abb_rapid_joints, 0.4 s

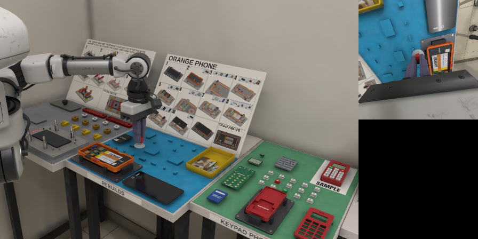R joints -60 101 81 114 -105 -93 34, 676 8 90, -1 -1 -100, -100 -1 1, 9. Torso joints 553. Base. Camera -25 -634 550, 75 53 -39, 59 -81 3
MoveAbsJ [-59.9,101.0,81.4,114.2,-104.6,-93.0,33.7], vmax, fine, tool0;
g_MoveTo 8.7;
Set_torso [552.8];
Set_base [0.0,0.0,0.0];

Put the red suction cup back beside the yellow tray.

MoveAbsJ [-45.2,100.8,85.0,94.4,-101.6,-93.5,38.7], vmax, fine, tool0;
g_MoveTo 0.4;
Set_base [0.0,-0.2,0.0];
